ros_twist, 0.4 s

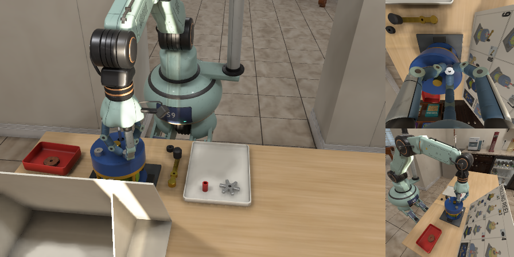R 591 43 146, 0 -1 -100, 92 -40 0, 15, tips 0 -16 146, 14 7 146, -13 8 146. Base. Camera 1197 334 661, -80 -18 -57, -22 98 0

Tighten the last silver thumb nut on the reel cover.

twist: {linear: {x: -0.001, y: -0.001, z: 0.000}, angular: {x: 0.00, y: -0.03, z: -2.25}}
gripper: {position: 0.000}
thumb: {thumb_x: 0.000, thumb_y: 0.000, thumb_z: 0.000}
index: {index_x: 0.000, index_y: 0.000, index_z: 0.000}
middle: {middle_x: 0.000, middle_y: 0.000, middle_z: 0.000}
cmd_vel: {linear: {x: 0.000, y: 0.000}, angular: {z: 0.000}}
